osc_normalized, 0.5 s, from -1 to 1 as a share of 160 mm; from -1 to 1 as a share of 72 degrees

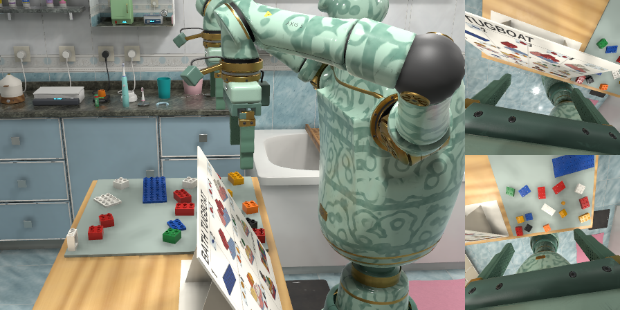R 405 -70 310, 0 0 -100, 0 -100 0, 110. L 405 296 314, -1 0 -100, 0 -100 0, 110. Base. Camera 535 1130 619, -13 -93 -35, -99 14 0

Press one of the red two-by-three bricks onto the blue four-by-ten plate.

[0.000, 0.000, 0.000, 0.000, 0.000, 0.000, -1.00, 0.001, 0.002, -0.001, 0.000, 0.000, 0.000, -1.00, 0.221, 0.360, 0.007]
